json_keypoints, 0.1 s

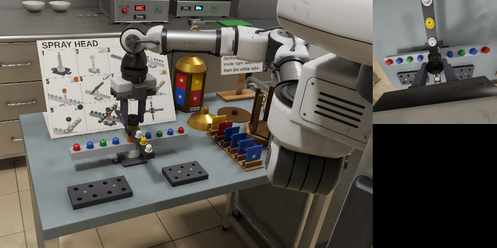R 744 -89 130, 1 0 -100, -28 -96 0, 37. Base. Camera 76 507 590, 56 -69 -46, -75 -66 9
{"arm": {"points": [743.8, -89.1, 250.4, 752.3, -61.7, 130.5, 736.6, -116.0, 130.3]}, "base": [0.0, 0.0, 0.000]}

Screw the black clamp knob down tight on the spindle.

{"arm": {"points": [743.8, -90.2, 249.9, 751.3, -82.0, 129.9, 736.1, -96.8, 129.9]}, "base": [-0.1, 0.0, 0.000]}
